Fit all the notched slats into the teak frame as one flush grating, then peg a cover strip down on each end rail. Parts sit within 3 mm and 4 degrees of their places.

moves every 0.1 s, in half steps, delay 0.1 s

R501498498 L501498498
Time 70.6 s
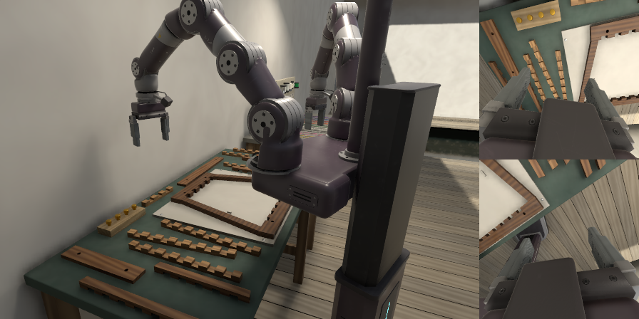C519 R587574571500600499571500571094e589467522 L431568484499600500571501570094e479476448

R501504498 L501504498
R500518497e499518502 L501518498e499520502
R500534497e500536500 L501534496e500536500
R500546497e500546500 L500546497e499546502
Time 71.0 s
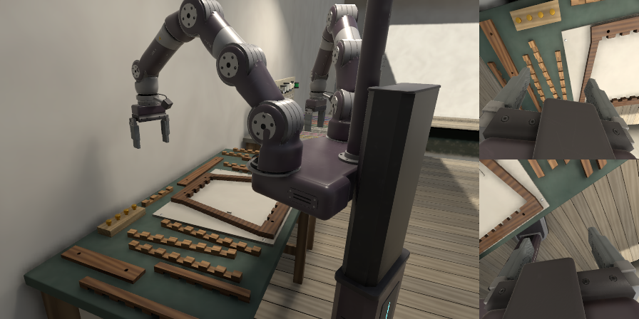C519 R587577571500600499571500571094e589469523 L431571484499600500571501570094e479478448

R501548498e499546504 L501548498e497546503
R501544498e500544503 L501546498e499544502
R503532497e500538497 L501534498e501540498
R503518497e501528493 L501520496e503530497
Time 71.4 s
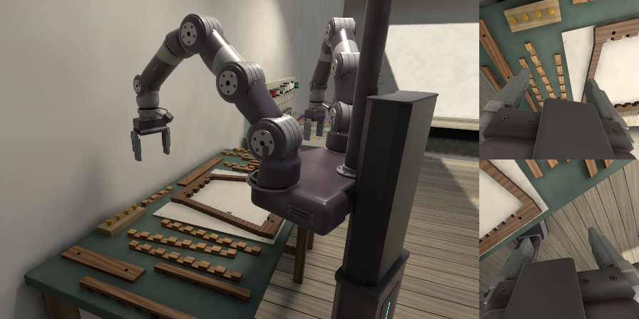C519 R587587571500600499571500571094e589479523 L431581484499600500571501570094e479488448

hold
hold
L501498498
hold
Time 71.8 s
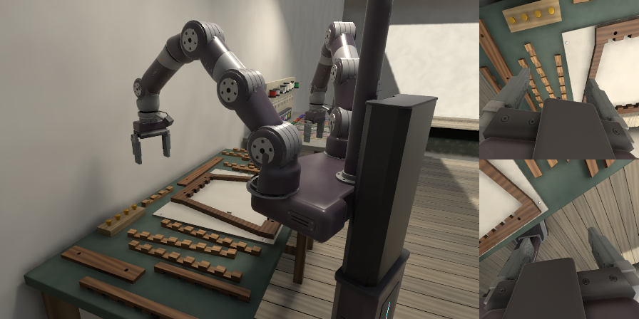C519 R588589571500600499571500571094e590482522 L431582484499600500571501570094e480491448

hold
B501498502
B502491506
B504480512
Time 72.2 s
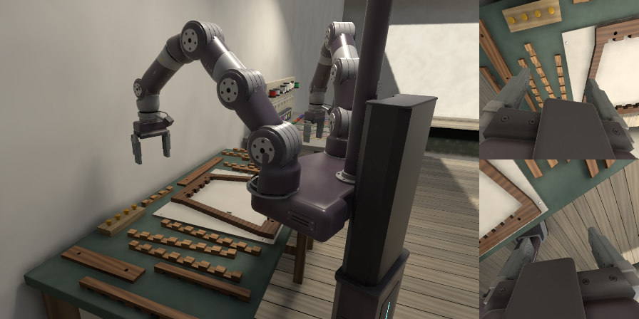C519 R587589572500600499570500571094e589482523 L431583484499600500571501570094e480491448

B507469519
B509461525
B511453530
R502500501 B514446535
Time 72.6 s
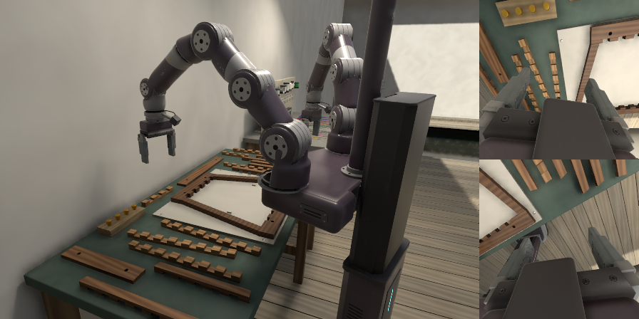C519 R586589588500600499565500576094e592483540 L437583488499600500566501576094e488491457

B515440538
B516437540
B516435542
B517435542
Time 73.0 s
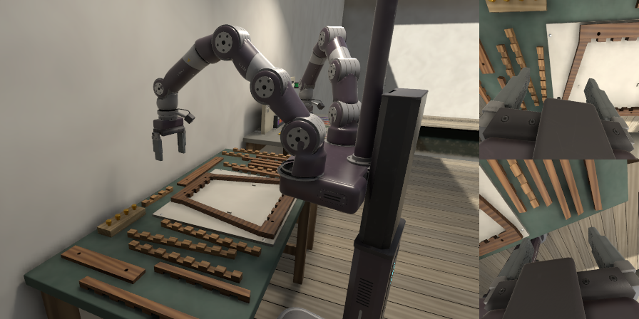C519 R583589610500600499557500582094e593482559 L445583495499600500557501582094e497491467

B516436541
B515440539
B514444536
B512451532
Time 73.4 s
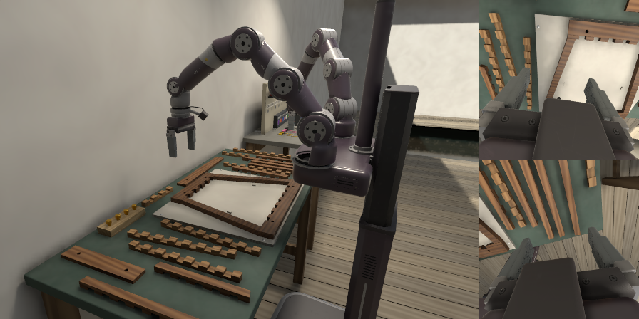C519 R575588636500600500545500589094e592482591 L453582504499600500546501589094e511491486

B510458526
B508467521
B505477515
B503488508
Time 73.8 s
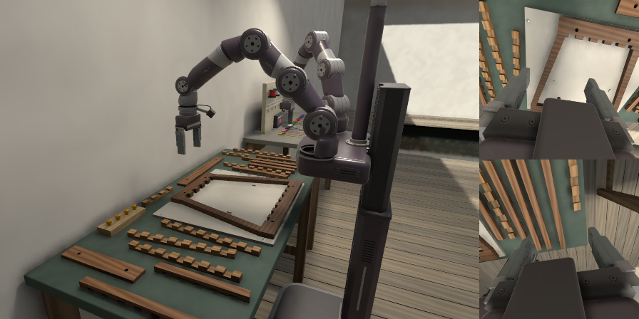C519 R570589651500600499540501592094e590482604 L458582511499600499540501592094e515491494

hold
hold
hold
hold
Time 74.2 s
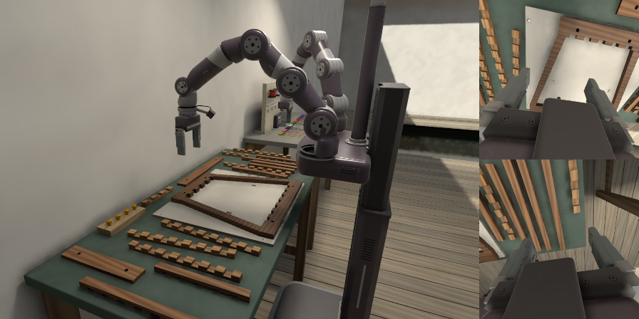C519 R569589651500600500539500592094e589482606 L457583510499600500539501592094e516491496

hold
hold
hold
hold
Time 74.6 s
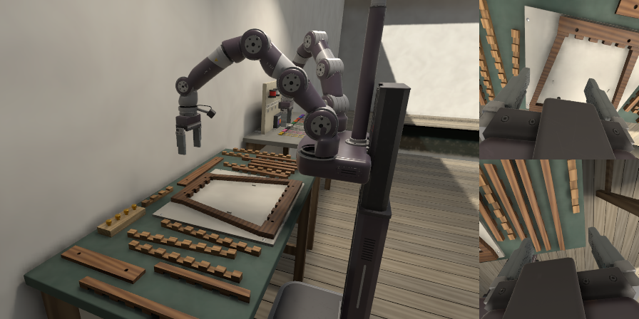C519 R569589651500600499539501592094e589482607 L457583511499600499539501592094e516491496

hold
hold
L503504487500500500460
L504512471500500500460
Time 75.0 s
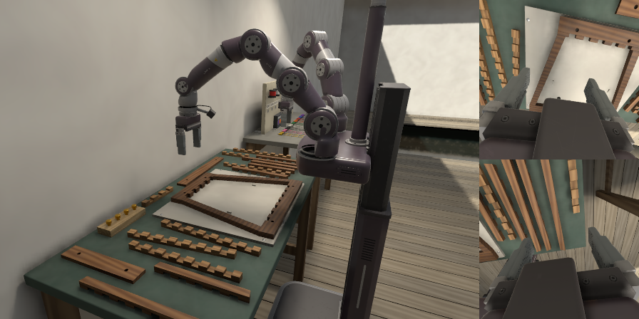C519 R569589651500600499539500592094e589482607 L457583511499600499539501592094e516491496

L506528441500500500460
L505542415500500500472
L507550397
L508550393
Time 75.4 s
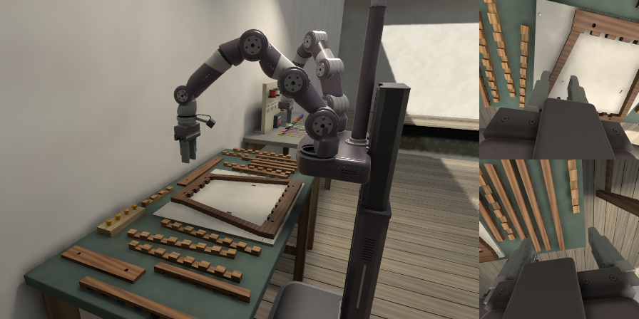C519 R569589651500600499539501592094e589482607 L458590497500600500539500592034e514492491

L509552392
L508552393
L508554393
L508552393
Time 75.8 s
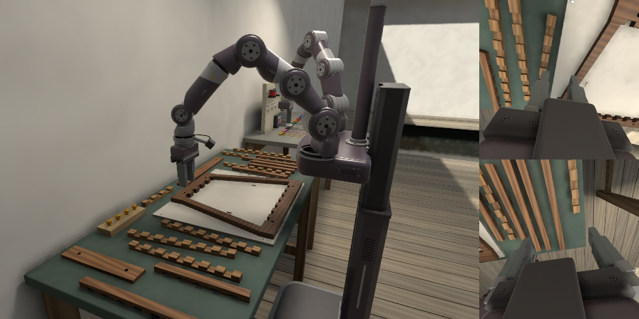C519 R569589651500600499539501592094e589482607 L459602474500600500540500592034e510496479

L509554392
L509556392
L508558393
L508562393
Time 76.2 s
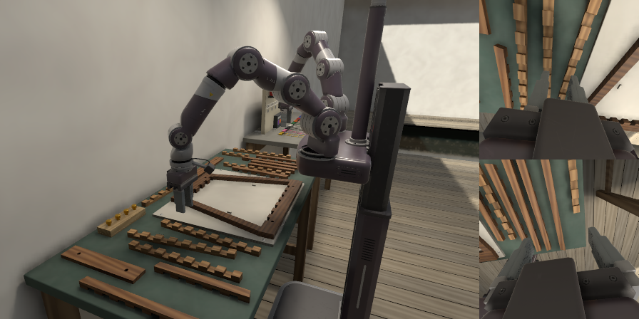C519 R569589651500600499539500592094e589482607 L461616448500600500540500592034e505507462

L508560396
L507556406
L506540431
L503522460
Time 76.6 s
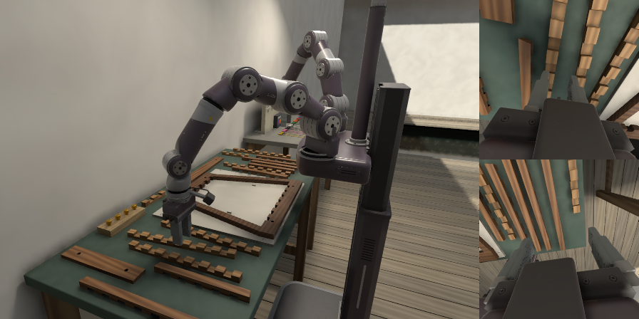C519 R569589651500600499539500592094e589482607 L462627429501600500540500592034e504519449

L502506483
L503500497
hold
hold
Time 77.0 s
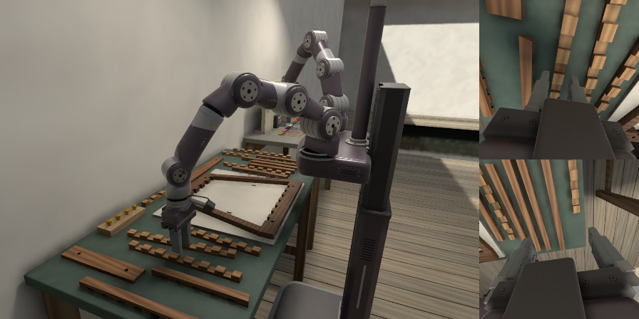C519 R569589651500600499539500592094e589482607 L462629427500600499540501592034e504521448

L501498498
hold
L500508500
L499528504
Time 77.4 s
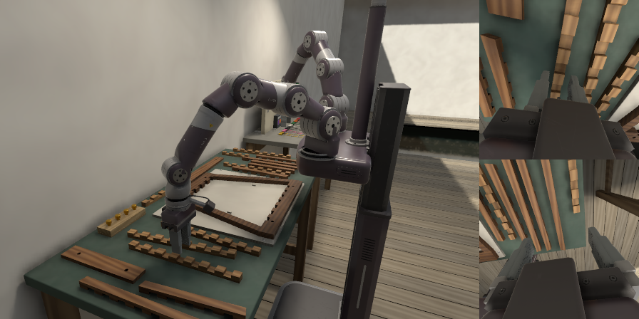C519 R569589651500600500539500592094e589482607 L462629426500600499540501592034e504521448

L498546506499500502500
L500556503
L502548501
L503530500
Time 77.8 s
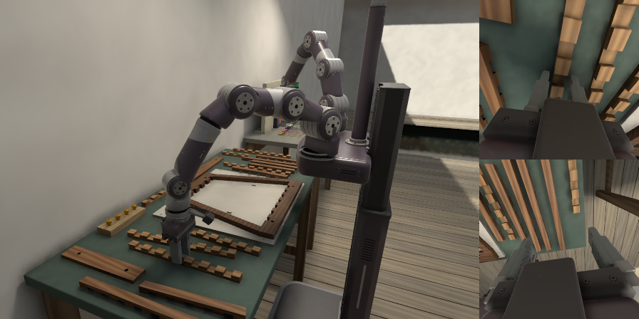C519 R569589651500600499539500592094e589482607 L461640427500600499540501592034e501530447

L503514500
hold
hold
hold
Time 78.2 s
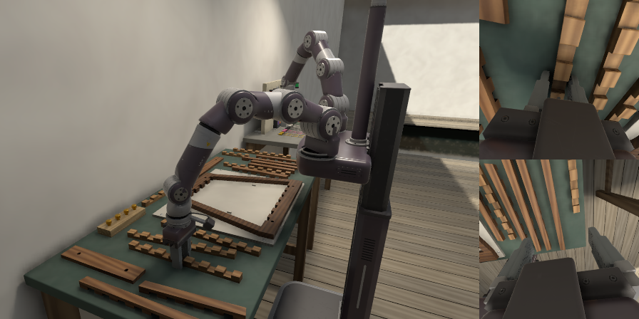C519 R569589651500600499539500592094e589482607 L461642427499600499540501592034e501531447

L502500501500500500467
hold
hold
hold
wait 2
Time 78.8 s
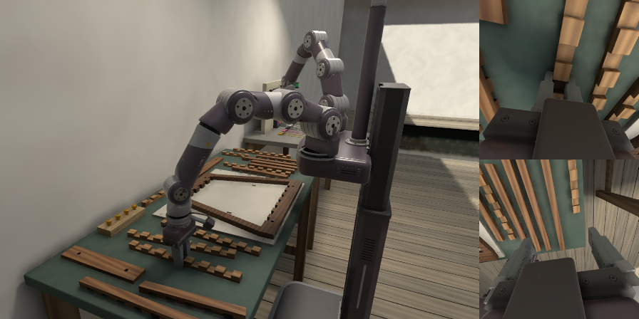C519 R569589651500600499539500592094e589483607 L461642427500600499540501592022e501531447

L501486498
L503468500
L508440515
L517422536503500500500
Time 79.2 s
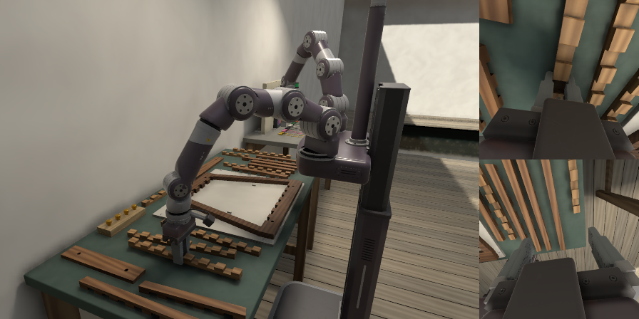C519 R569589651500600500539500592094e589483607 L462638427499600499539502592022e501529448

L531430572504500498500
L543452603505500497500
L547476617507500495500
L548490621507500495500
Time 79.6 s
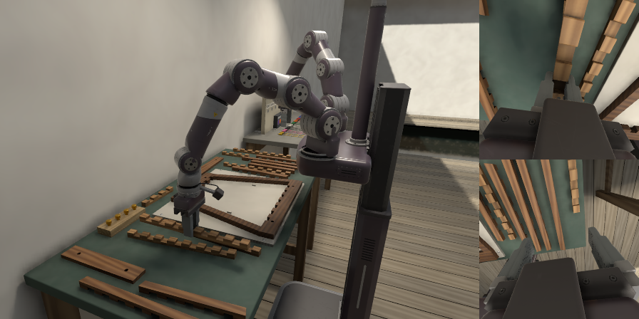C519 R569589651500600500539500592094e589482607 L468626444500600501539499592022e505513456

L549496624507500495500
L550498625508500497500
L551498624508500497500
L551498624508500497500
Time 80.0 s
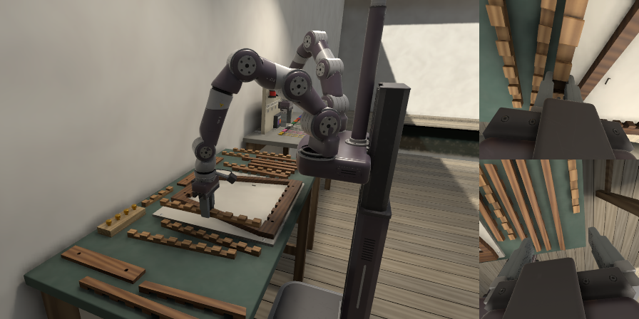C519 R569589651500600500539500592094e589482607 L478625471502600505539495592022e506506470

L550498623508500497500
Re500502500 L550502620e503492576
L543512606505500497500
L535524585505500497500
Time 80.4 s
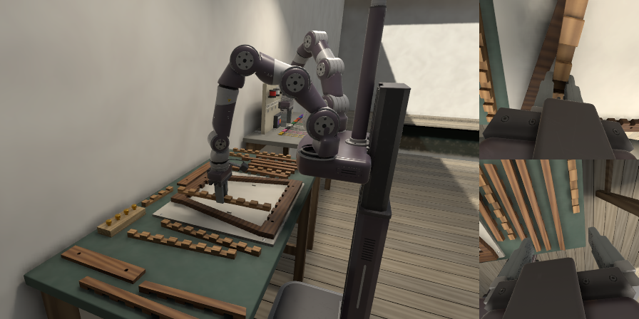C519 R569589651500600500539500592094e589483607 L489626497504600508539491592022e507503487

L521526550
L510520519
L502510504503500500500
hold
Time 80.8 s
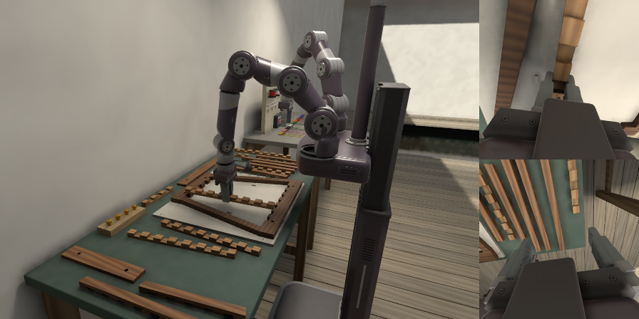C519 R569589651500600499539500592094e589483607 L493631506505599510539488591022e507507496

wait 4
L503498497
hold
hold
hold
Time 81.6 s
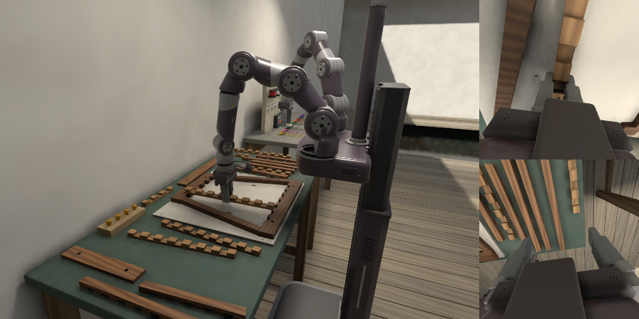C519 R569589651500600499539500592094e589483607 L493631506505599511539488591022e507507496

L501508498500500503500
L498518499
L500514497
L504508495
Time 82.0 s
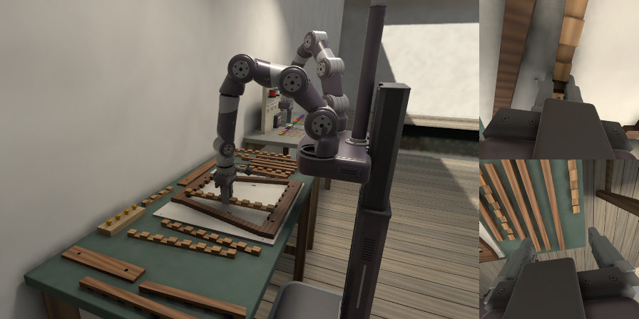C519 R569589651500600499539500592094e589483607 L492634506504599511539488591022e506509496

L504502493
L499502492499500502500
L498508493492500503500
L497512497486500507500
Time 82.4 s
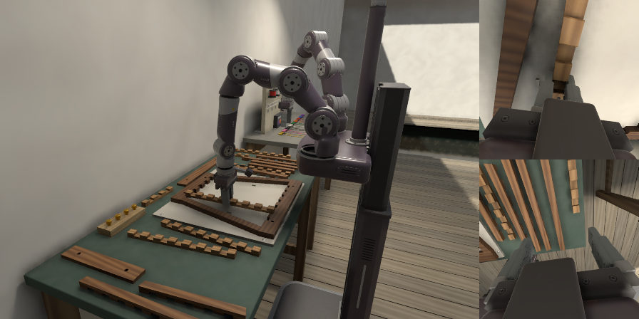C519 R569589651500600499539500592094e589483607 L493635505505599510539489591022e506510495

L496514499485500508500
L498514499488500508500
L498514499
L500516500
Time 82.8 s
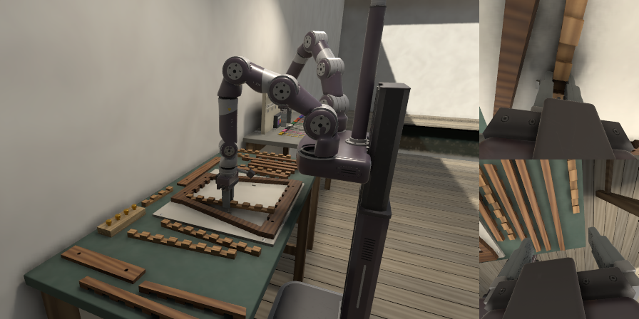C519 R569589651500600499539500592094e589483607 L493637505499600500539500592022e502511502

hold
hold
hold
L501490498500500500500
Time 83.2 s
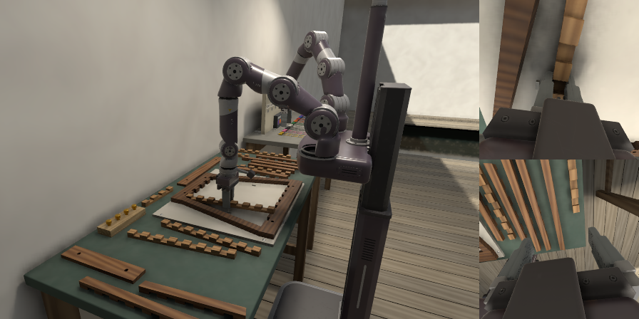C519 R569589651500600499539500592094e589483607 L493637505499600500539501592022e502511502

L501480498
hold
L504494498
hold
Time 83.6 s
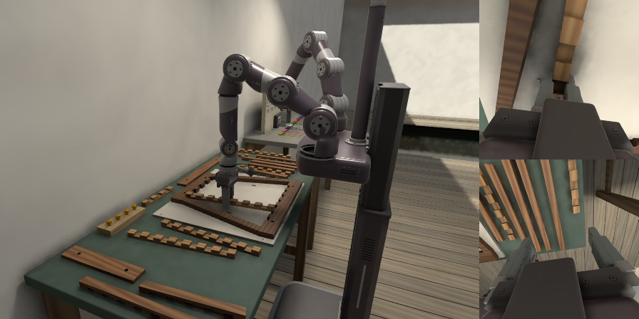C519 R569589651500600499539500592094e589483607 L493635505499600500539500592022e503509502

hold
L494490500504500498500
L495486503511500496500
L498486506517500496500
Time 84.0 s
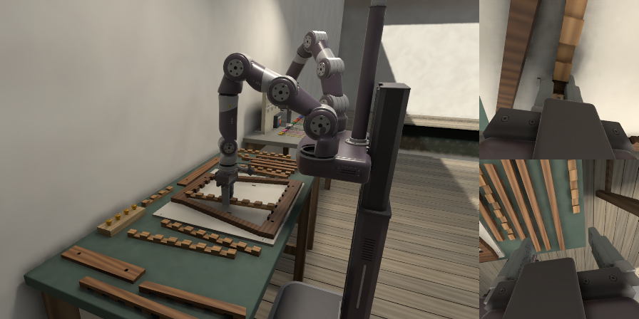C519 R569589651500600499539500592094e589483607 L492634506500600502539498592022e503508501

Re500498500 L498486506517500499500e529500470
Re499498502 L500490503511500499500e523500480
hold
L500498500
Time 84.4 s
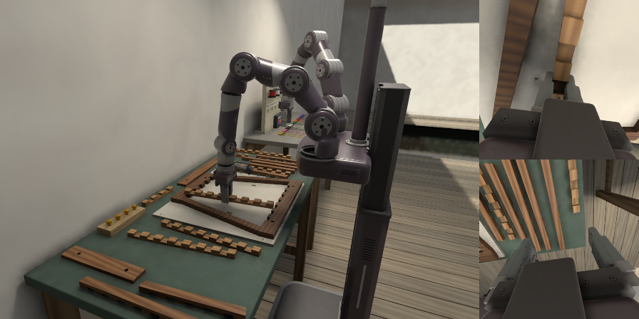C519 R569589651500600499539500592094e589482607 L492632507501599512539489592022e508508496

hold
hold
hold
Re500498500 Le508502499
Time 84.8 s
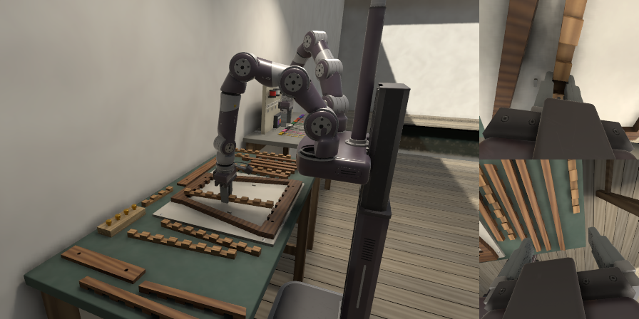C519 R569589651500600499539500592094e589482607 L491632507502599511539489592022e508508496

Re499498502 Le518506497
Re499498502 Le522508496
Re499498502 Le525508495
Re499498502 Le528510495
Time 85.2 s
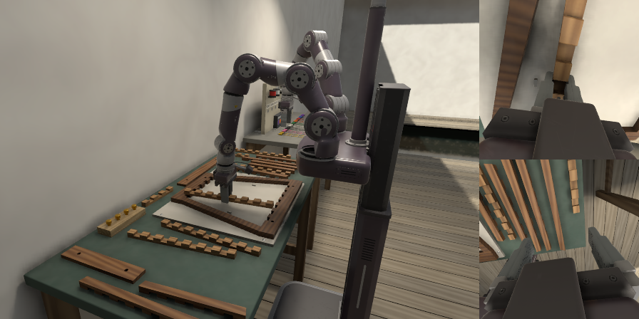C519 R569589651500600499539500592094e589482607 L492632507501599511539489592022e511509495

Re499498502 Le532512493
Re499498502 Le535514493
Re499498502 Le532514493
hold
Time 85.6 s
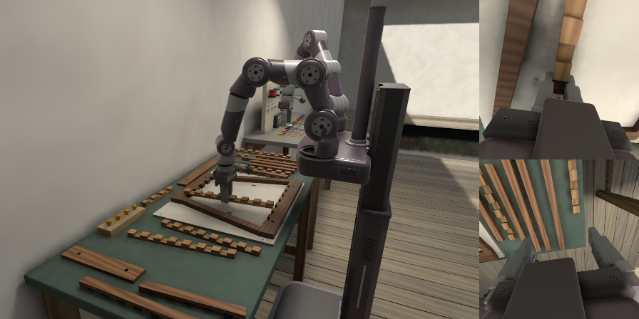C519 R569589651500600499539500592094e589482607 L492632507502599511539489592022e519512493

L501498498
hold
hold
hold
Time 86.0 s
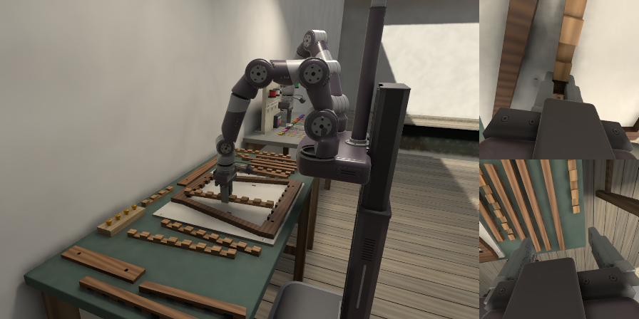C519 R569589651500600499539500592094e589482608 L492632507502599511538489592022e520512493

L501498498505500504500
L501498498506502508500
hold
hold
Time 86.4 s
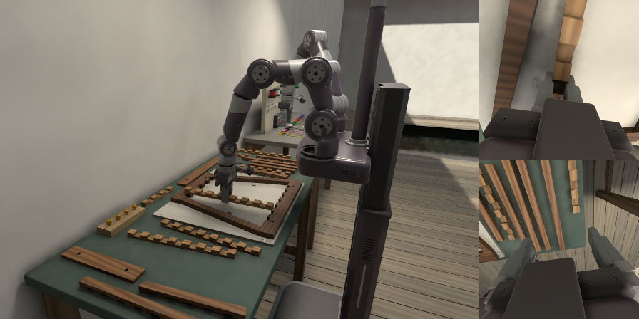C519 R569589651500600499539500592094e589482608 L492632507498599514540488591022e521512492

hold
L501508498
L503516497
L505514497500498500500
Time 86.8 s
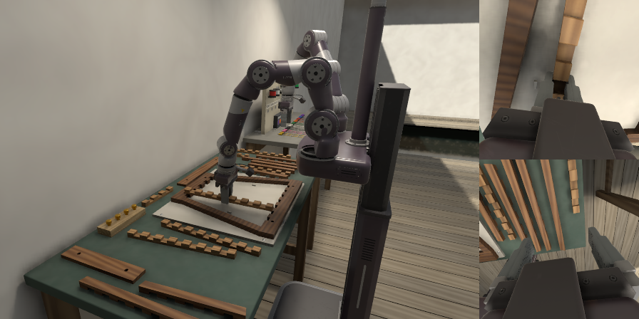C519 R569589651500600499539500592094e589482608 L492634507498599514540488591022e521514492

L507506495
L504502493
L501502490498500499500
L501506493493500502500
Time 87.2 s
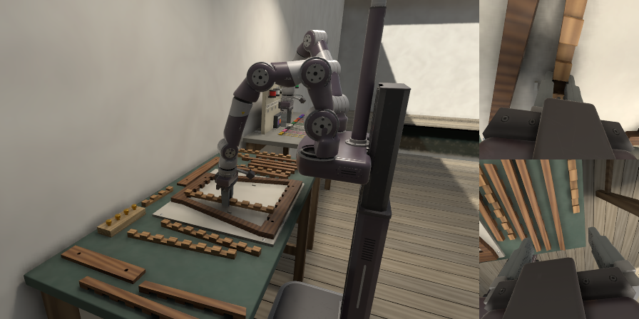C519 R569589651500600499539500592094e589482608 L492635506498599514539488591022e521515492

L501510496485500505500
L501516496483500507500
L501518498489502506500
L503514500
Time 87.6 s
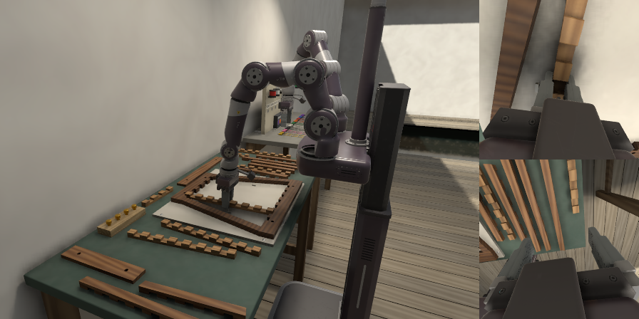C519 R569589652500600499539501592094e589482608 L492638506495600504539498592022e517515496

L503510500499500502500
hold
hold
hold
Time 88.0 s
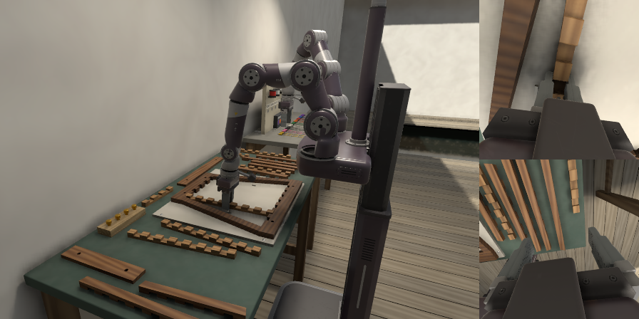C519 R569589651500600499539500592094e589482608 L492639506493600503539500592022e515516498

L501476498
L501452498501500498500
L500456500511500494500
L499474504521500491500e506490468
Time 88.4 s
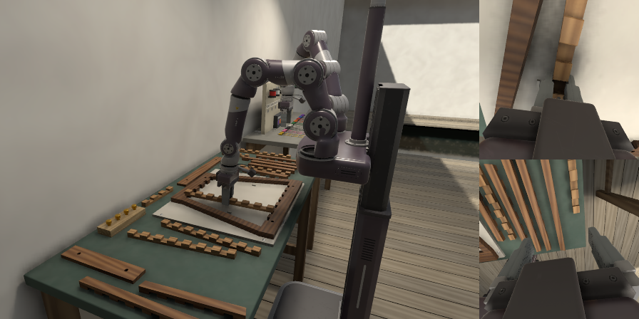C519 R569589651500600499539500592094e589482608 L492633506494600504539499592022e517511497

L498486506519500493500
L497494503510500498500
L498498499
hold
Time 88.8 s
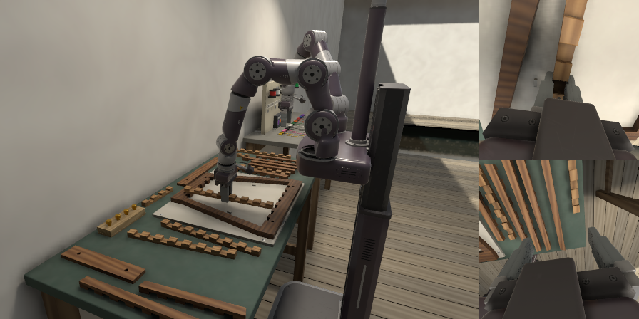C519 R569589651500600499539500592094e589482607 L491631507499599514539488591022e519510493

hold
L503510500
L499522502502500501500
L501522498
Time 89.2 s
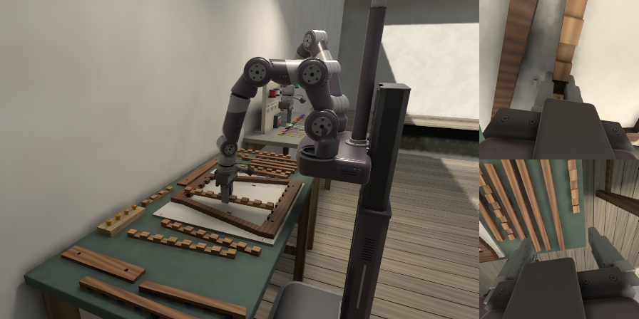C519 R569589651500600499539500592094e589482607 L491634507498599514539487591022e518513493

L508512494502500501500
L508502491
L501504490
L497508492495500503500
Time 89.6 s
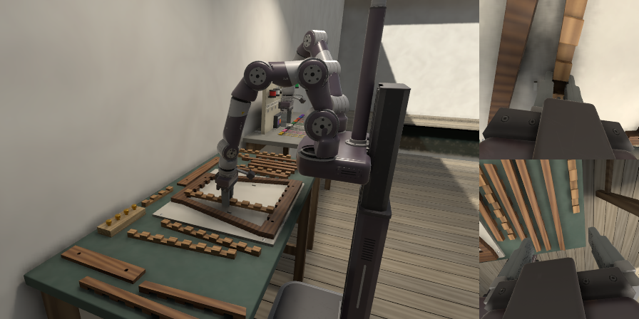C519 R569589651500600499539500592094e589482607 L492635506498599515539487591022e519514492

L498512496486500507500
L500514497483500507500
L500514497488500505500
L500514500493500505500
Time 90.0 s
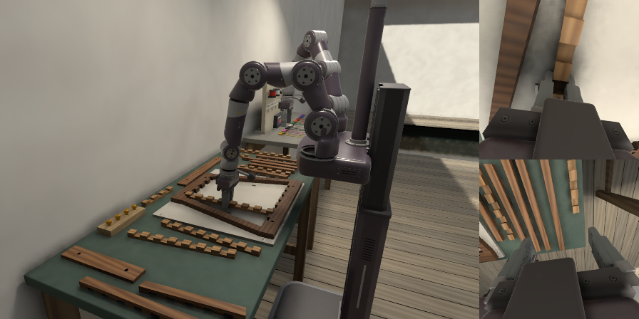C519 R569589651500600499539500592094e589482608 L492638506494600506539497592022e515514496

L500512500
hold
hold
hold
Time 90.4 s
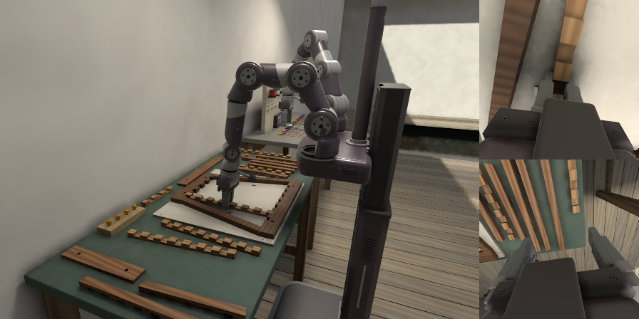C519 R569589651500600499539500592094e589482608 L492639506492600504539500592022e512515498

L501480498
L501456498
L500454500510500495500
L500472506521500491500
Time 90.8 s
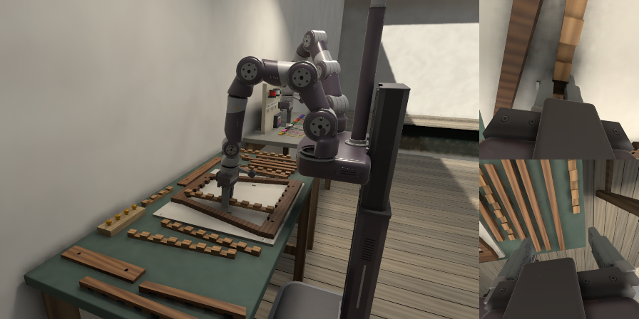C519 R569589651500600499539500592094e589482607 L492634506493600505539498592022e514511498

Re500498500 L500486506519500493500e533512471
hold
hold
L500498500
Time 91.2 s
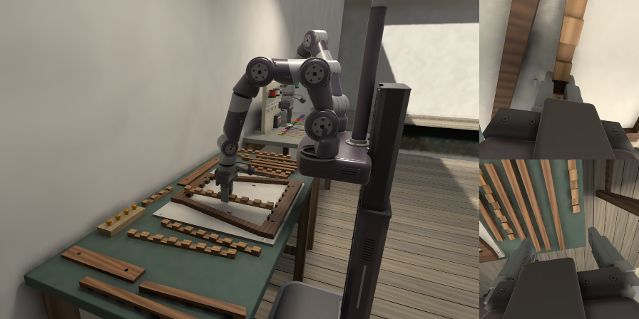C519 R569589651500600500539500592094e589482608 L491631507497599515539488591022e520511492

hold
L503508500
L503522500501500498500
L505522497
